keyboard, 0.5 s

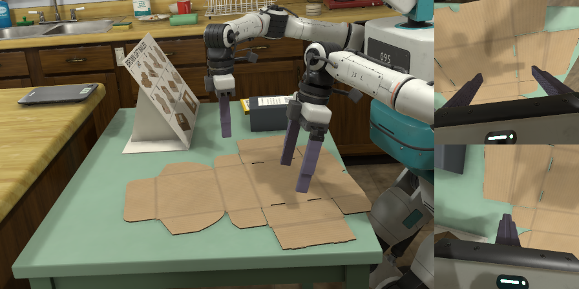R -15 496 1286, 0 100 0, 12 0 -99, 0. L 128 497 1015, -26 97 -3, 12 0 -99, 128. Base. Camera 557, -3 38 92, 100 8 0

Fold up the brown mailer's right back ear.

R> a2 f46 s3 L> f46
